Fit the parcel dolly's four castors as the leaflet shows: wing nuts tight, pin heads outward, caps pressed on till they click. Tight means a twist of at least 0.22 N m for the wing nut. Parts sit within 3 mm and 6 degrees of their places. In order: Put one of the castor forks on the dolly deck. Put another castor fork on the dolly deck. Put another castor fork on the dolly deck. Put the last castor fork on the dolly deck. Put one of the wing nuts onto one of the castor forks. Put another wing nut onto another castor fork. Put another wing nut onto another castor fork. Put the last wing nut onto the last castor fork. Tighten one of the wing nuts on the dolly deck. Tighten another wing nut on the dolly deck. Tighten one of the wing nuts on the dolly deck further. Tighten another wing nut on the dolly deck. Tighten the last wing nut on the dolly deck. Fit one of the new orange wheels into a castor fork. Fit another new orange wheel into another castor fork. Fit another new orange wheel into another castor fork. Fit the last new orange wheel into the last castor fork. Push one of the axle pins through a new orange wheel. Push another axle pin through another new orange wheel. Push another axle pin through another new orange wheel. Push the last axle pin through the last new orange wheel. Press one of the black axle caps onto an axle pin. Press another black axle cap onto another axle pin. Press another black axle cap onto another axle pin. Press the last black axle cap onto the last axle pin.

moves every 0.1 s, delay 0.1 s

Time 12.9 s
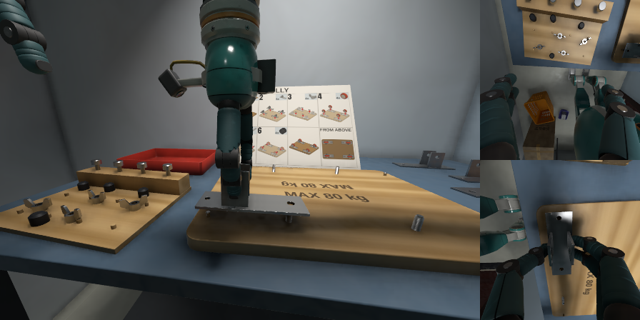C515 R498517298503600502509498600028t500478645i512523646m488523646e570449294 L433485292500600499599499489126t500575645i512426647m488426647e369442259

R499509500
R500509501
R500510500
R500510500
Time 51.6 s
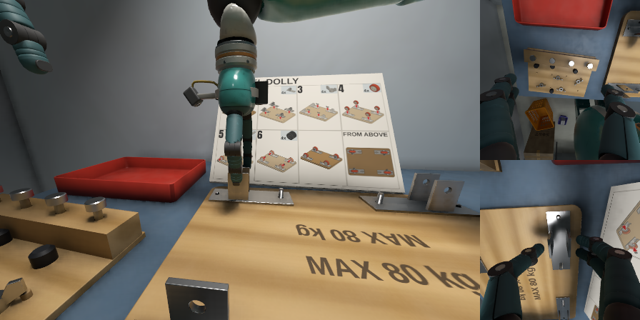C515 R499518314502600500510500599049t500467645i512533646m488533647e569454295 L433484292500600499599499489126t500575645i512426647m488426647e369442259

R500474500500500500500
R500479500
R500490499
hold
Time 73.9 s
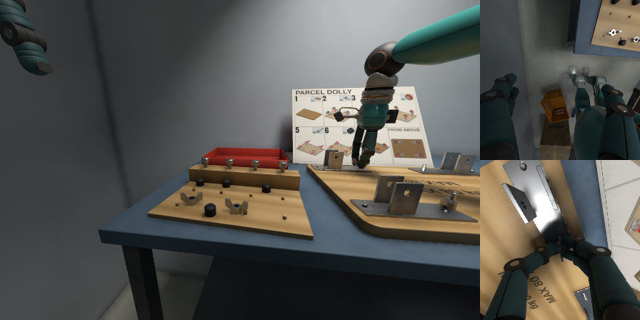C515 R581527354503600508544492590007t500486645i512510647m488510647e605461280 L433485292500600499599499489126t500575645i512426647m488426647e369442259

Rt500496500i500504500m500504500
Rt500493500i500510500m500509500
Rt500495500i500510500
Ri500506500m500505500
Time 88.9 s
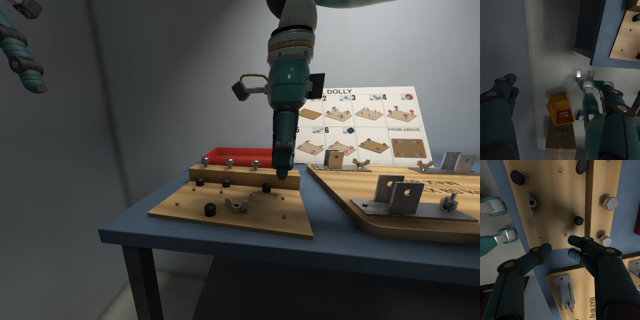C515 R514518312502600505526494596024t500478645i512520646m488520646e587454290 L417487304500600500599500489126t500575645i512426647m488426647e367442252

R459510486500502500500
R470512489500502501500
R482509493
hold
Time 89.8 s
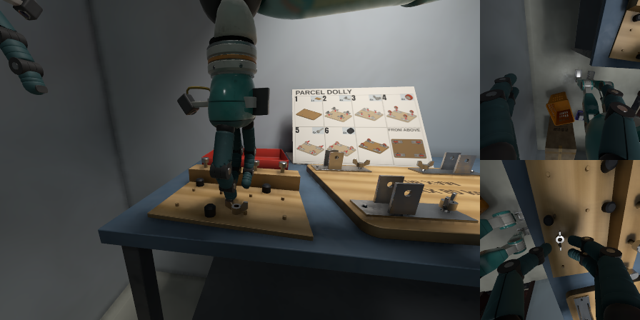C515 R497523306501600505529494596024t500478645i512520646m488520646e570456295 L417487303500600500599500489126t500575645i512426647m488426647e367442252

hold
R500511500
R501521501
R501522501500501500500
R500515500500501500500
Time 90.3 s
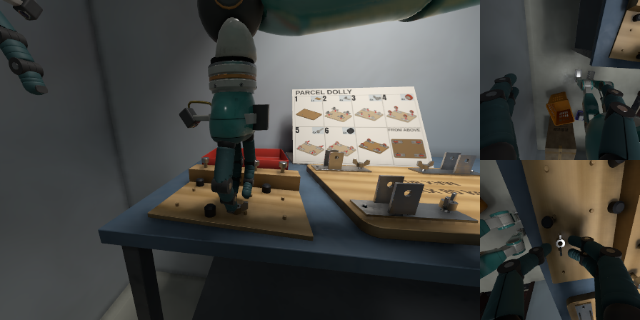C515 R498529307502600505529494596024t500478645i512520646m488520646e570459295 L417487303500600500599500489126t500575645i512426647m488426647e367442252

R500508499
hold
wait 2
Rt500499501
hold
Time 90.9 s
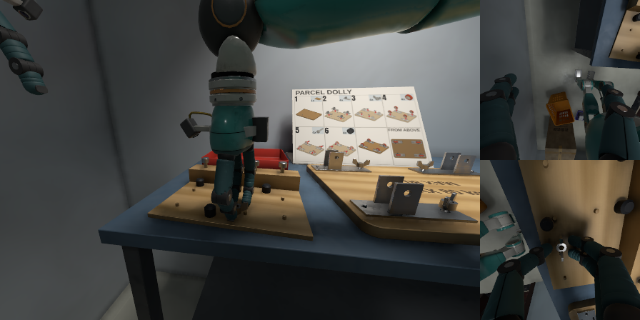C515 R497531306501600505529495595023t500480645i512520646m488520646e570461295 L417487303500600500599500489126t500575645i512426647m488426647e367442252

hold
R500502501t500503501i500496500m500495500
Rt500504500
R501503502t500504500m500495500
R501503502t500505500i500496500m500495500
Ri500496500m500495500
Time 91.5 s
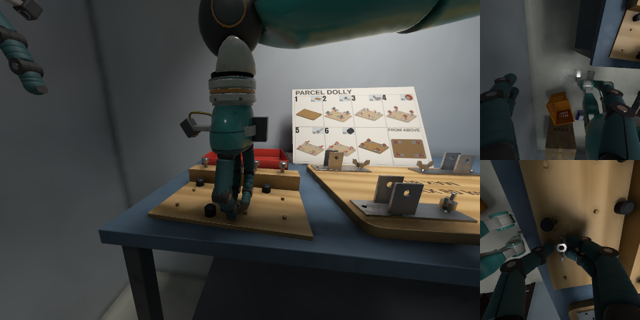C515 R497531306501600505529495595016t500482645i512516646m488515647e570461295 L417487303500600500599500489126t500575645i512426647m488426647e367442252

Rt500504500i500496500m500495500
Rt500505500i500496500m500495500
Ri500496500m500495500
Rt500499500i500496500m500500499
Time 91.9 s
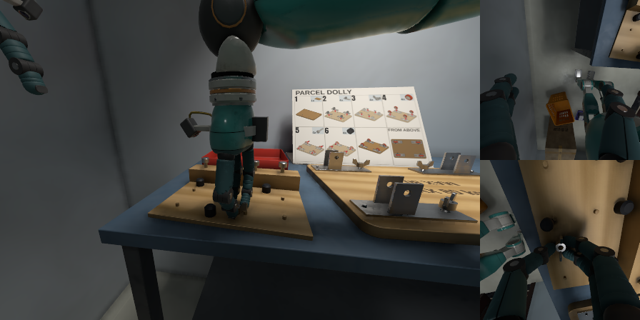C515 R497531306501600505529495595008t500485646i512512646m488511647e570461295 L417487303500600500599500489126t500575645i512426647m488426647e367442252

Rt500499500i500498500m500500499
Rt500504498i500499499m500496498
Rt500508497i500497498m500493498
Rt500511497i500495498m500492498
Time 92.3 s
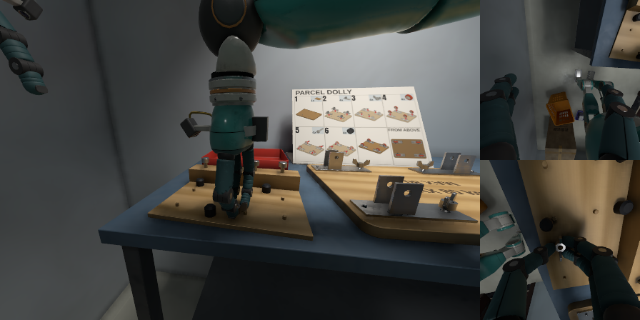C515 R497531306501600505529495595008t500485645i512511646m488510646e570461295 L417487303500600500599500489126t500575645i512426647m488426647e367442252

hold
Rt500509497i500495498
Ri500494498
Rm500493497
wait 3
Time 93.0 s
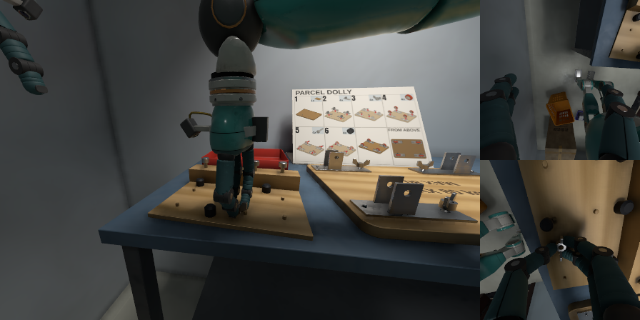C515 R497531306501600505529495595005t500487645i512511646m488509647e570461295 L417487303500600500599500489126t500575645i512426647m488426647e367442252

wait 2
R503486501
R508470500e507480497
R521464498500501500500e521476493
R536469496500502500500e536479488
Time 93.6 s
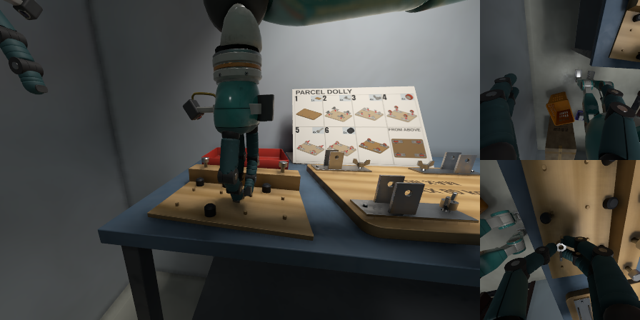C515 R500523306502600505530494595005t500487645i512511646m488509647e571457295 L417487304500600500599500489126t500575645i512426647m488426647e367442252

R546476496500502500500
R550483495499502500500
R552488495499502500500
R552490495500502499500
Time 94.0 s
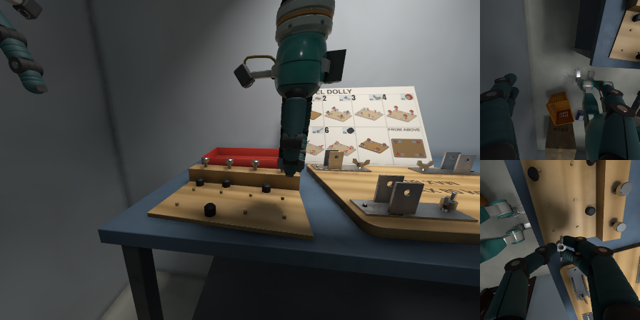C515 R520513305501600505533495594005t500487645i512511646m488509647e590450288 L417487304500600500599500489126t500575645i512426647m488426647e367442252

R552493495500502499500
R552495495e542496466
R553497495499502500500e539495463
R553498495e536496460
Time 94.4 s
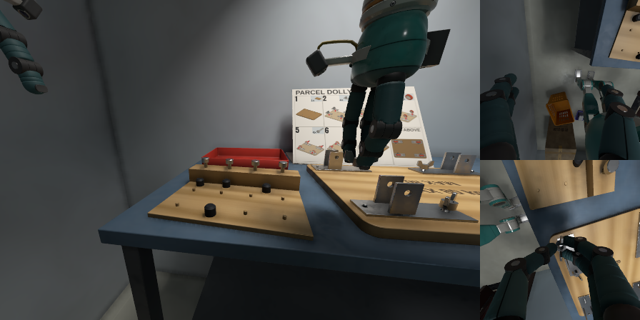C515 R543510302502600506535494593005t500487645i512511646m488509647e610449274 L417487303500600500599500489126t500575645i512426647m488426647e367442252

R553499495500502500500
R552499496500502499500
R553501495500502499500
R553501495500502500500
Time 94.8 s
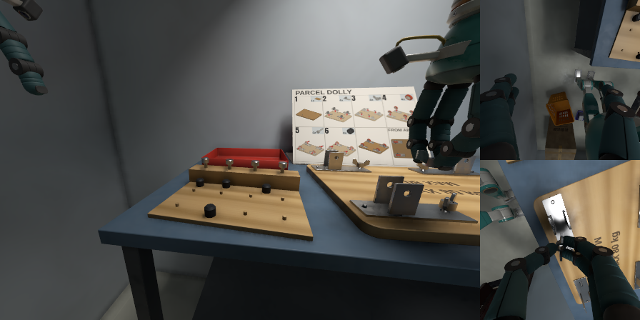C515 R567510300502600505538495592005t500487645i512511646m488509647e625448256 L417487303500600500599500489126t500575645i512426647m488426647e367442252

R553502496500502500500
R552503496500502499500
R552504495500502499500
R553505495500502500500
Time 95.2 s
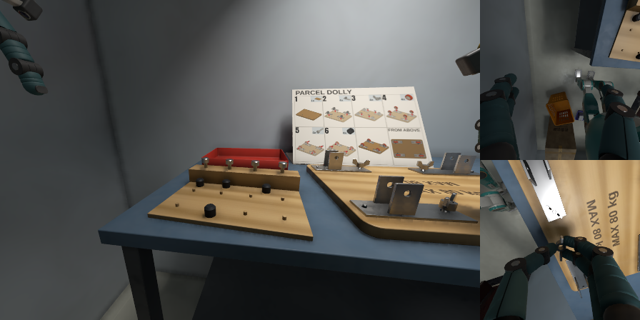C515 R590511298502600505541495591005t500487645i512511646m488509647e632448238 L417487303500600500599500489126t500575645i512426647m488426647e367442252

R552507495500502500500
R549509496
R539511497500501499500t500508497i500493497m500494498
R527511497
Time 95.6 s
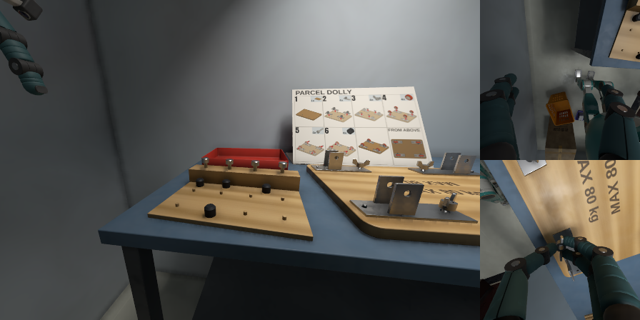C515 R612515297502600505543495590005t500487645i512511646m488509647e635446225 L417487303500600500599500489126t500575645i512426647m488426647e367442252

R514507498500501500500
R504502500
hold
R499500500500500499500
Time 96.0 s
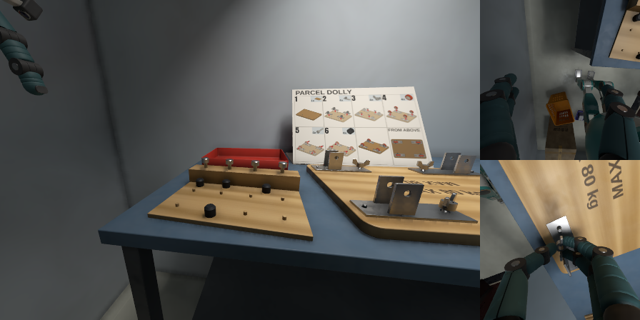C515 R617517296502600505544495590005t500487645i512511646m488509647e635446222 L417487303500600500599500489126t500575645i512426647m488426647e367442252

hold
hold
hold
R495507503
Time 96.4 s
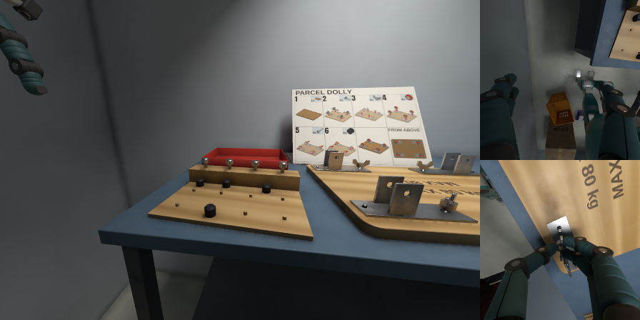C515 R617517296503600505544494590005t500487645i512511646m488509647e635446222 L417487303500600500599500489126t500575645i512426647m488426647e367442252

R490513506500500499500
R491514505
R495512503500500499500
R498507501
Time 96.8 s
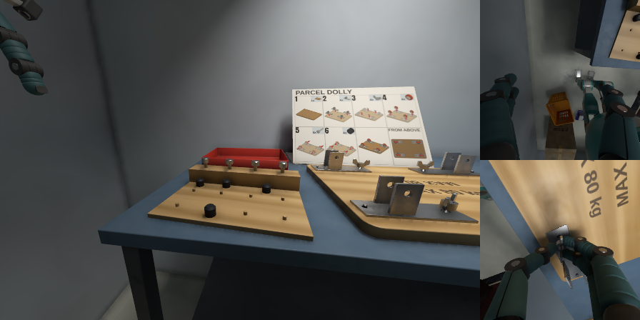C515 R614522298504600505544494590005t500487645i512511646m488509647e635448225 L417487303500600500599500489126t500575645i512426647m488426647e367442252

hold
hold
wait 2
R501503500
R501506500501500499500
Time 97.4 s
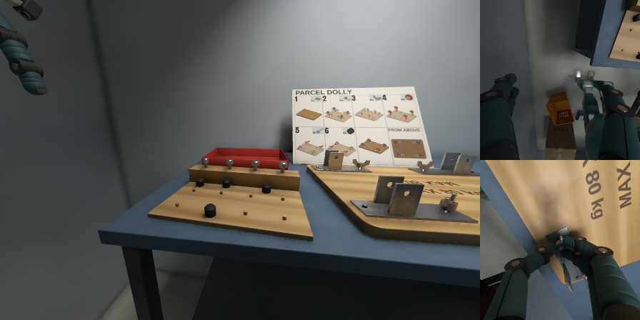C515 R614523298504600505544494590005t500487645i512511646m488509647e635448226 L417487303500600500599500489126t500575645i512426647m488426647e367442252

R500509500
R500509500
R500506500
R500502500
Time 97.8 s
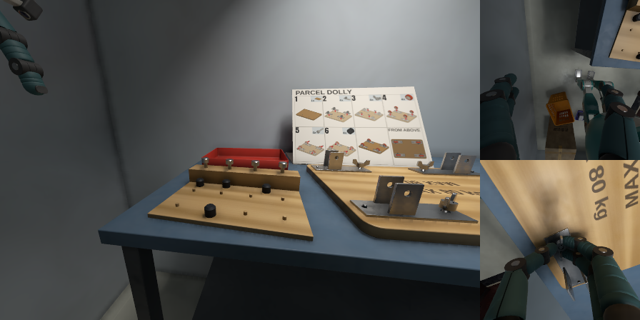C515 R614527298505600506544493590005t500487645i512510646m488509647e635449227 L417487303500600500599500489126t500575645i512426647m488426647e367442252

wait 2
Rt500504499i500497499m500497499
Rt500501500i500499500m500499500
Rt500498500i500502500m500502500
Rt500497500i500503500m500503500
Rt500496500i500504500m500504500
R500501500t500492500i500509500m500512500
Rt500491500i500512501m500514500
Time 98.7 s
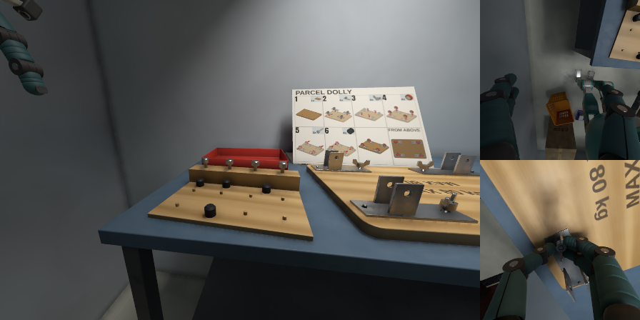C515 R614527298505600506544493590011t500484646i512513646m488512647e635449227 L417487303500600500599500489126t500575645i512426647m488426647e367442252

Ri500509501m500511500
Rm500505500
R500500500i500502500
Rt500499500
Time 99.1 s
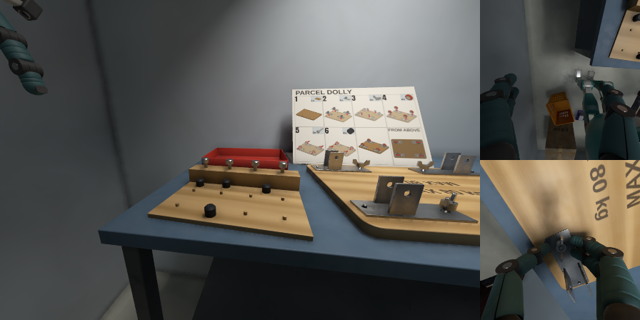C515 R614527298505600506543493590032t500475646i512524647m488524647e635449227 L417487303500600500599500489126t500575645i512426647m488426647e367442252

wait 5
R500494500
R500484500
R500474500
R500467500
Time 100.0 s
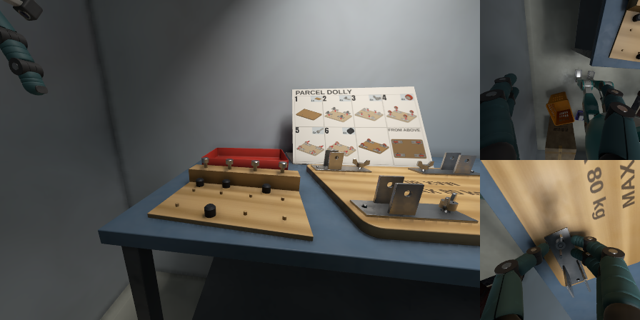C515 R614524298505600506543493590033t500474646i512524647m488524647e635448226 L417487303500600500599500489126t500575645i512426647m488426647e367442252

R500466500
R500469500
R500478500
R500489500
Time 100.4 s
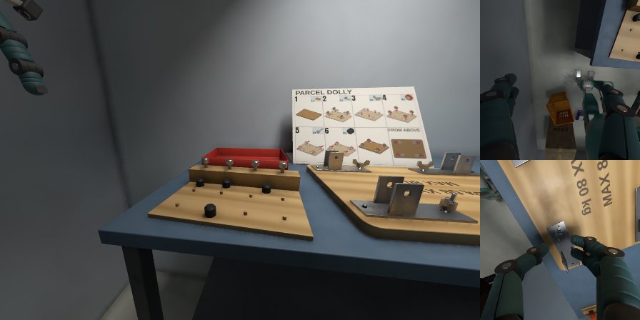C515 R614510298505600506544492590033t500474646i512524647m488524647e635446224 L417487303500600500599500489126t500575645i512426647m488426647e367442252

hold
hold
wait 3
B501498500
B501494500
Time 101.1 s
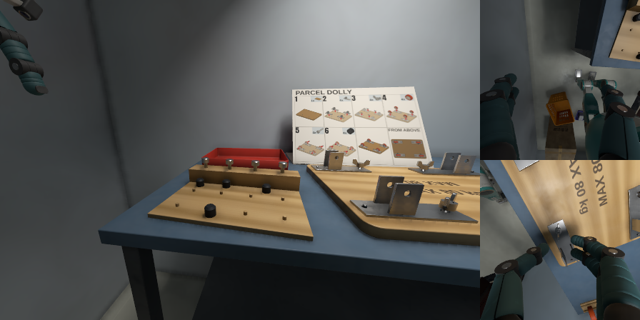C515 R614507298505600506544493590033t500474646i512524647m488524647e635446224 L417487303500600500599500489126t500575645i512426647m488426647e367442252

B502490500
B502486500
B503482500
B504479499
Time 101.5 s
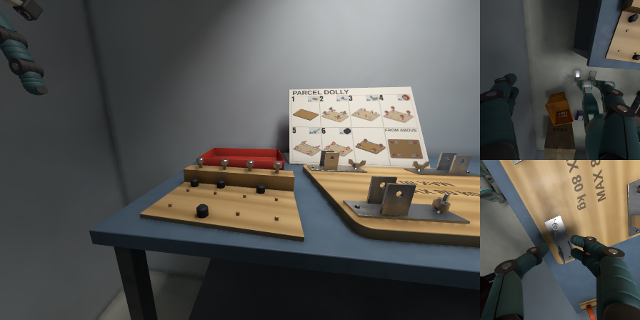C515 R614507298505600506544493590033t500474646i512524647m488524647e635446224 L417487303500600500599500489126t500575645i512426647m488426647e367442252

B504476499
B504473500
B505470500
B506468500
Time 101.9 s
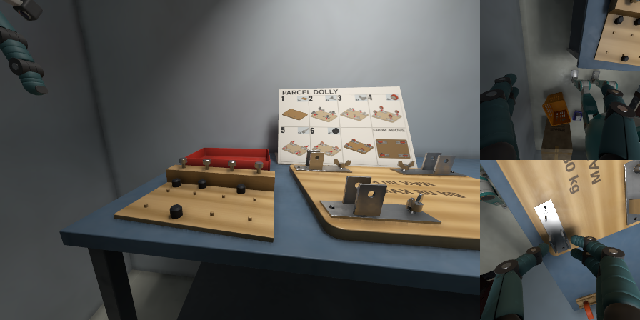C515 R614507298505600506543493590033t500474646i512524647m488524647e635446224 L417487303500600500599500489126t500575645i512426647m488426647e367442251

B506466499
B506465499
B506463499
B506463500
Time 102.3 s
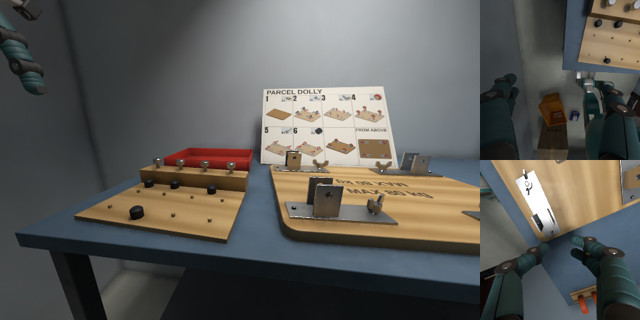C515 R614507298505600506544493590033t500474646i512524647m488524647e635446224 L417487303500600500599500489126t500575645i512426647m488426647e367442252

B506462500
B507463500
B507463499
B506464499
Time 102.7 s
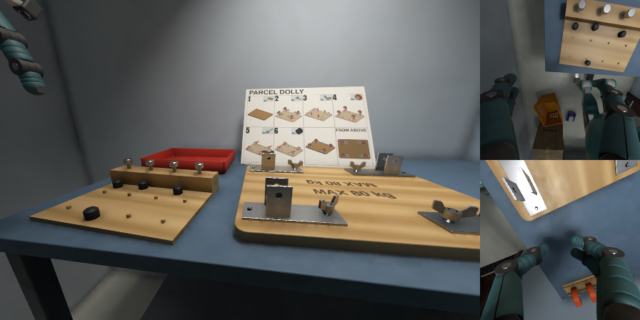C515 R614507298505600506544493590033t500474646i512524647m488524647e635446224 L417487303500600500599500489126t500575645i512426647m488426647e367442252

B505465499
B505467500
B505470500
B505473500
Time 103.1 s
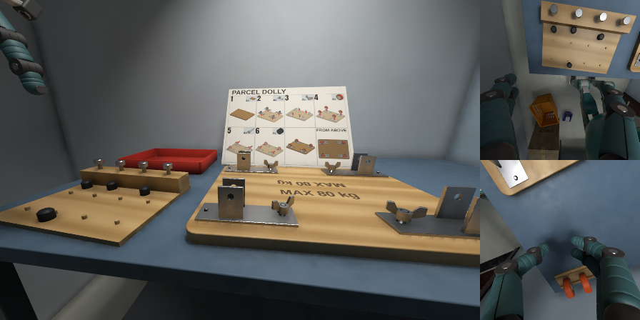C515 R614507298505600506544493590033t500474646i512524647m488524647e635446224 L417487303500600500599500489126t500575645i512426647m488426647e366442252

B505476500
B504478500
B503481499
B502485499
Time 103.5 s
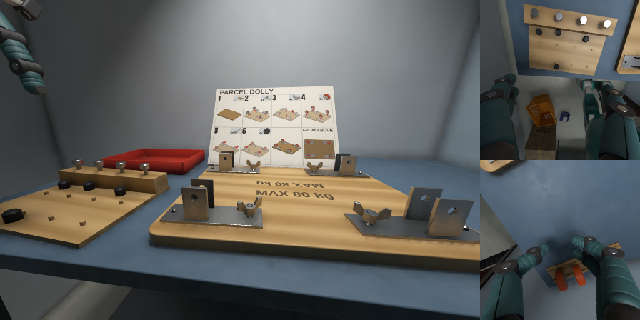C515 R614507298505600506544493590033t500474646i512524647m488524647e635446224 L417487303500600500599500489126t500575645i512426647m488426647e367442252

B502489500
B501494500
R499500500
hold
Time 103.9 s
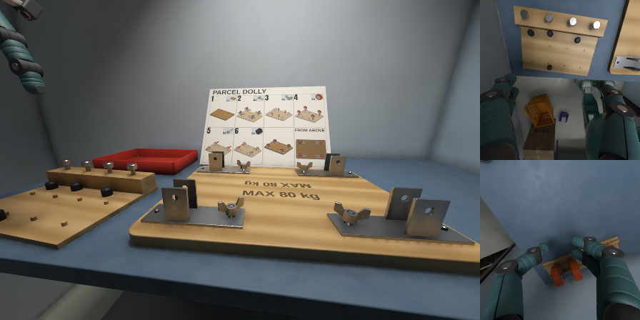C515 R614507298505600506544493590033t500474646i512524647m488524647e635446224 L417487303500600500599500489126t500575645i512426647m488426647e366442252

hold
hold
hold
R481501501500498500500 L517506509500489500500t500492500i500508500m500508500
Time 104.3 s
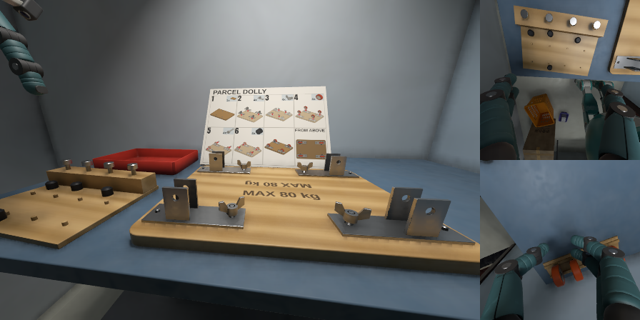C515 R614507298505600506544493590033t500474646i512524647m488524647e635446224 L417487303500600500599500489126t500575645i512426647m488426647e367442252

R460501502499496500500 L534512519500478500500t500488500i500512500m500512500
R451502504499495501500 L543515525500473500500t500489500i500511500m500511500
R451502505499495501500 L544515525501471500500t500491500i500511500m500511500
R450502503499495501500 L545516524501470500500t500493500i500511500m500511500
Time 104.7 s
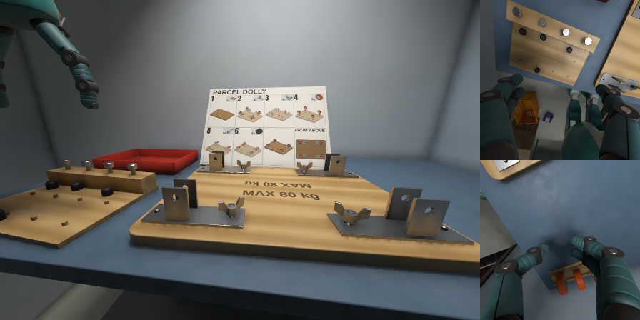C515 R600508298505600505539493592033t500474646i512524647m488524647e634447230 L429491310500600500599500515110t500564646i512437647m488437647e372446267

R450502503499495501500 L545516524500470499500t500494500i500511500m500511500
R450503503499495501500e487505538 L545516524500470499500t500494500i500511500m500511500e533509540
R450504503499495501500e484504539 L544515525501470500500t500494500i500511500m500511500
R450504503499495501500e480505541 L545515524501470500500t500493500i500511500m500511500
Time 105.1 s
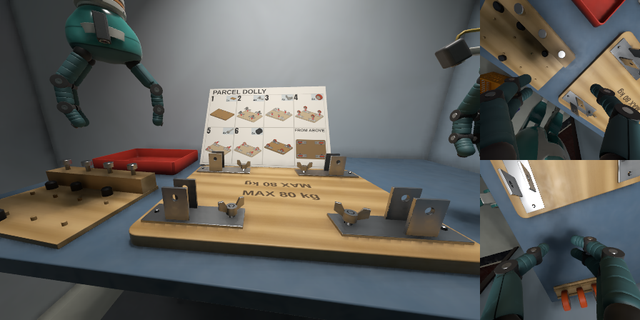C515 R578509300504600504532495595033t500474646i512524647m488524647e630450246 L449498321500600499582501557089t500556646i512450647m488450647e385452287

R450504503499495501500e477507541 L545516524501470499500t500492500i500511500m500511500
R451505503499495501500e475505539 L544515524501470499500t500491500i500512500m500512500
R451506503499495501500e472506538 L544515524501470500500t500491500i500512500m500512500
R450507503499495501500e468508538 L545516524501471500500t500491500i500512500m500512500
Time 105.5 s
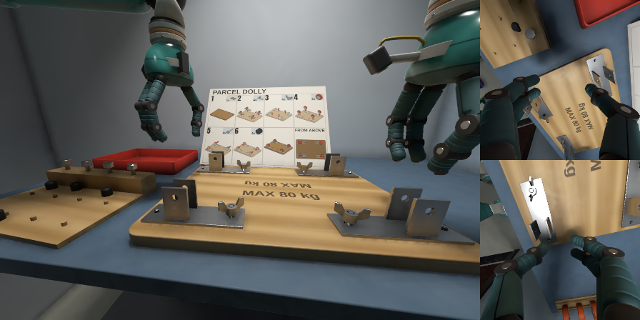C515 R556511301503600503525497597033t500474646i512524647m488524647e620453264 L468505333500600500549500587067t500547646i512463647m488463647e403456300

R450508503499495501500e467507535 L545515524501471499500t500491500i500506500m500506500
R452509503499495501500 L543516524501471500500t500489500i500506500m500506500
R452511503500495501500 L542515523501471500500t500488500
R455515503500495501500 L536513519501476499500t500496499i500504499m500504499
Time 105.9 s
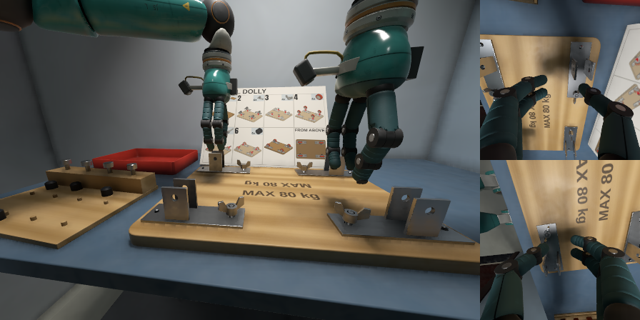C515 R534514302502600501517499598033t500474646i512524647m488524647e605456280 L488512344500600500506500600046t500536646i512473647m488473647e424459308

R460518502499495502500 L527509515501482499500t500486496i500512497m500512497
R473517501499496501500 L513505508501491500500t500496499i500502499m500502499
R486517501 L504501502500497500500t500488497i500506498m500506498
R494520501501499501500 Lt500502501i500494501m500494501
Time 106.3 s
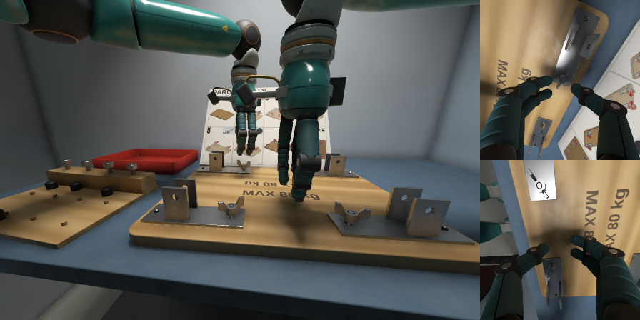C515 R518521303501600500510500599033t500474646i512524647m488524647e590461289 L499516351500600500479500598025t500524644i512481645m488481645e438462310

R499522500
R501519500 Lt500505502
R500514500 Lt500502501
R500511500
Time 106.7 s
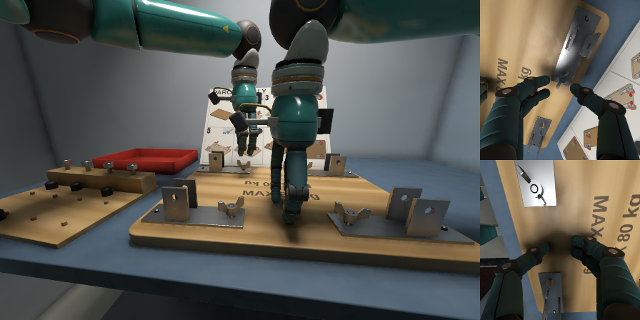C515 R516529303500600500509500600033t500474645i512524647m488524647e589466290 L499516351500600500478500598031t500525645i512476646m488476646e438462310

hold
hold
hold
R501511499
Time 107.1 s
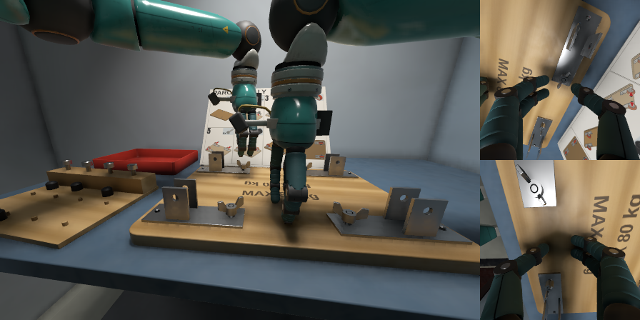C515 R516529304499600501509499600033t500474645i512524646m488524646e589466290 L499516351500600500479500598033t500526645i512476646m488476646e438462311

Rm500501500
Rt500500501
hold
Rt500501500i500498500m500499500
Rt500504499i500495499m500496499
Rt500507499i500493499m500493499 L500500502
Rt500507499i500493499
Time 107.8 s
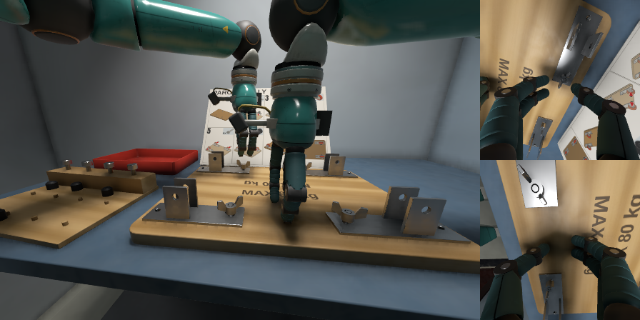C515 R516529304499600501509499600032t500475644i512525646m488525646e589466290 L499516351500600500479500598033t500526645i512476646m488476646e438462311

hold
hold
Rt500502500i500500501m500500501
Rt500500501i500502501m500501501
Rt500499501i500503501m500502501 L500503496
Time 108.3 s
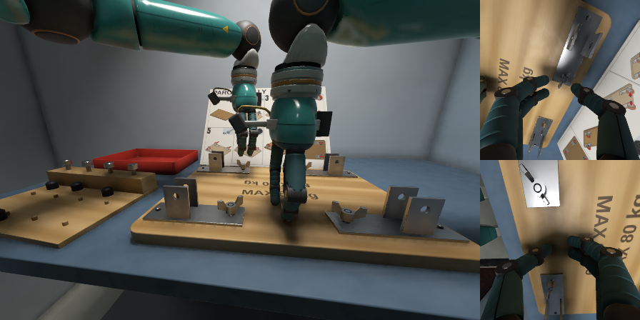C515 R516529303499600500509500600023t500479643i512519645m488520645e589466290 L499516351500600500479500598033t500526645i512476646m488476646e438462311

Rt500498501i500504501m500503501 L500507487
L499511482
Rt500497502 L499514481
L500516486
